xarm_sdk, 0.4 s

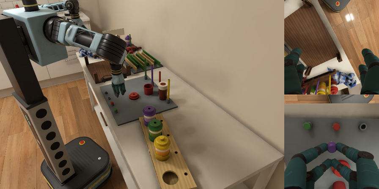R 273 -300 90, 0 0 -100, 38 93 0, 12, tips 18 -13 130, 19 15 131, -19 5 130, -19 -6 130. L 395 233 297, 4 3 -100, -62 78 0, 112, tips 19 66 131, 19 -66 131, -19 -66 131, -19 66 131. Base. Camera -314 -1065 707, 59 59 -55, 68 -73 -5
right.set_servo_cartesian([273.1, -299.5, 90.1, 179.7, 0.0, 157.7])
right.set_gripper_position(89)
right.move_thumb(18.4, -13.3, 130.3)
right.move_index(18.6, 14.5, 131.0)
right.move_middle(-18.6, 4.7, 130.1)
right.move_ring(-18.6, -5.7, 130.2)
left.set_servo_cartesian([394.8, 233.3, 296.7, 180.0, 2.7, -141.5])
left.set_gripper_position(850)
left.move_thumb(18.5, 66.1, 131.0)
left.move_index(18.6, -66.1, 131.0)
left.move_middle(-18.6, -66.1, 131.0)
left.move_ring(-18.6, 66.1, 131.0)
base.move(0.0, 0.0, 0.0)

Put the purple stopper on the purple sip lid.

right.set_servo_cartesian([265.2, -405.7, 125.4, 180.1, 0.0, 157.7])
right.set_gripper_position(0)
right.move_thumb(18.4, -0.2, 124.8)
right.move_index(18.6, -8.4, 120.1)
right.move_middle(-18.6, -15.0, 118.0)
right.move_ring(-18.6, 14.4, 118.8)
left.set_servo_cartesian([395.0, 233.5, 296.7, 180.0, 2.7, -141.6])
